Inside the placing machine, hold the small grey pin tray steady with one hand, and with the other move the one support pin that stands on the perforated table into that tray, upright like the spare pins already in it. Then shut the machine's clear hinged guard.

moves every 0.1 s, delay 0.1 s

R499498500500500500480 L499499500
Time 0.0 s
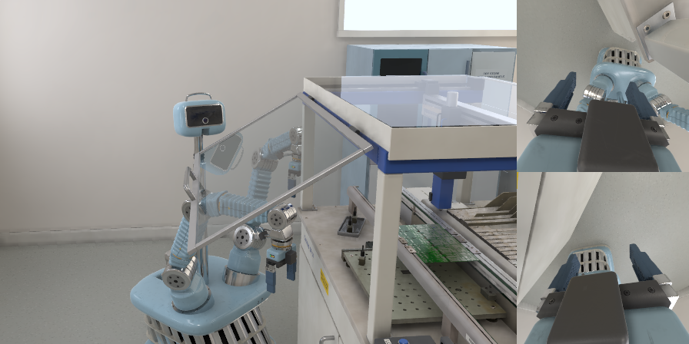C516 R514704620500600500438500422094e446653662 L535665734500600500438500422094e500646793

R496486505499499499500
R492468511499499496467
R497458512497497492500 L499498501
R509459509495496488480
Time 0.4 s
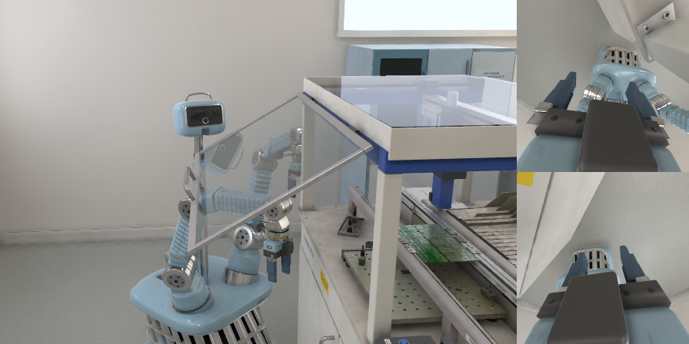C516 R512693624507600498440502420057e441651665 L535665733500600500438500422094e500646793

R518462506494495486500
R522463505493494485482
R524465505493494485500
R526467505493495485488
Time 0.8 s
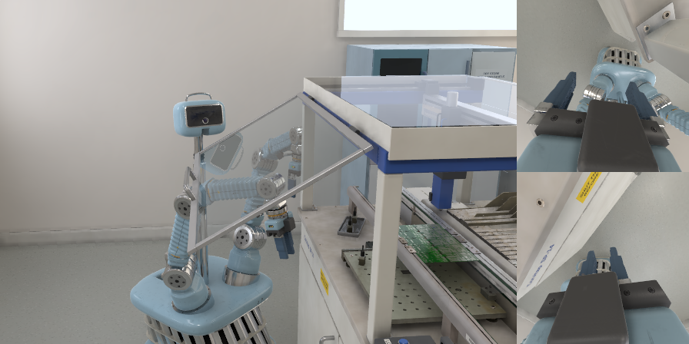C516 R520679626525596491446506416025e438650666 L535665733500600500438500422094e500646793

R528468506492495485500
R528469507492495485500
R529470508492495485500
R529472508491495485500
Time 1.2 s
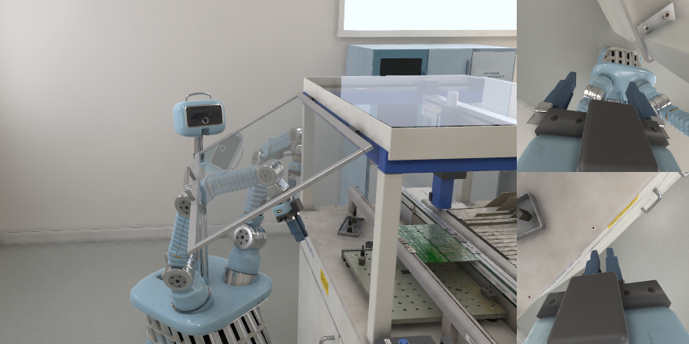C516 R532666629547587483454508411015e438649668 L535665733500600500438500422094e500646793

R529474509491495485500
R528476511491495485500
R528480513491496485500
R528483515490496486500
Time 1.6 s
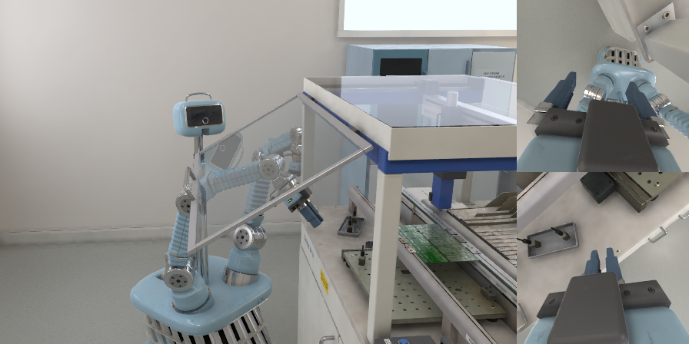C516 R545656633566572477462505407015e439648670 L535665733500600500438500422094e500646793

R526492520491497488500
R523506528494498490500
R515510524496499493500
R505505512
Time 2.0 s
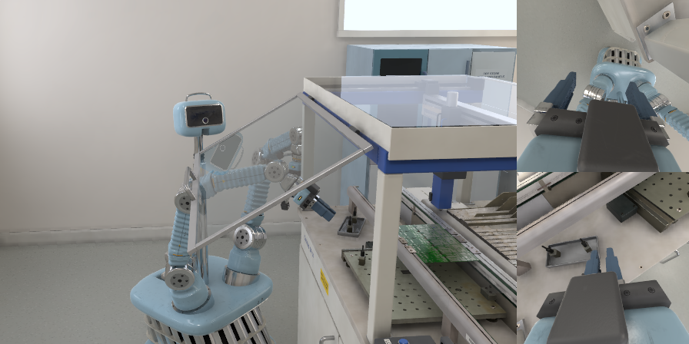C516 R556655643578557473467501406015e436647673 L535665734500600500438500422094e500646793

hold
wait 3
R499498500
R499497499
hold
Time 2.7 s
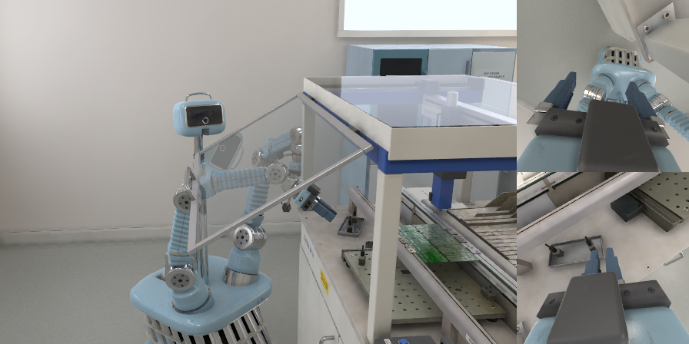C516 R556656645578556472467500406015e435647674 L535665734500600500438500422094e500646793

hold
R500500500
R509507498
R519514496
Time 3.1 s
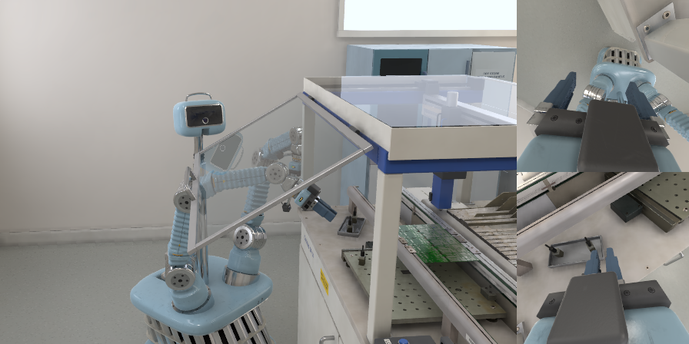C516 R557656644578556472467500406015e435647674 L535665734500600500438500422094e500646793

R520517496
R515516496
R509513497
R504511499
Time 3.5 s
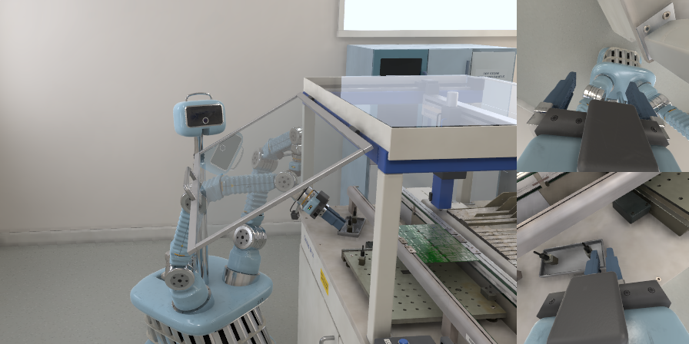C516 R565664642578556472467500406015e443648674 L535665733500600500438500422094e500646793

R501506500
hold
R499499500
R498498500500500500496
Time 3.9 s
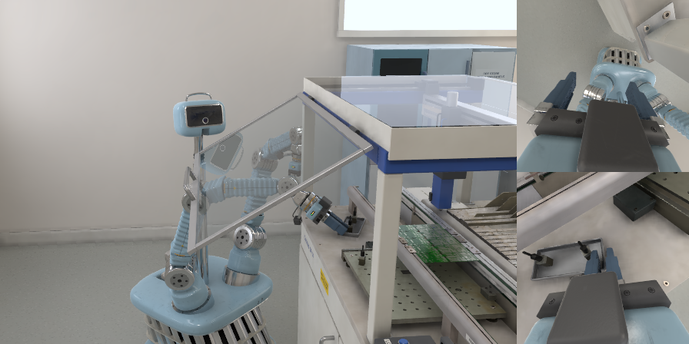C516 R566666642578556472467500406015e443648674 L535665734500600500438500422094e500646793

hold
R499498500500500500497
R499498500500500500497
hold
